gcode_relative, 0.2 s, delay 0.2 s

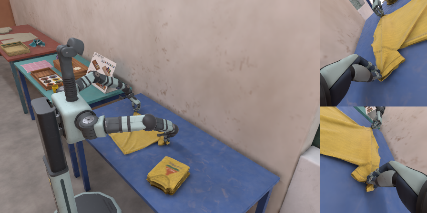R 582 -170 38, -7 10 -99, 48 88 5, 0, tips 13 37 105, 19 45 106, 3 40 104, -10 38 102. L 600 278 39, -7 -10 -99, -55 83 -5, 0, tips 14 -33 106, 18 -43 106, 3 -39 104, -11 -38 102. Base. Camera -253 -1327 1151, 48 71 -51, 83 -55 2

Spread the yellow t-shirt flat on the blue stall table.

T1 G91 G1 X0.4 Y-0.2 Z-2.0 A0.0 B0.0 C0.0 S0.2
T2 G91 G1 X0.7 Y0.1 Z-3.0
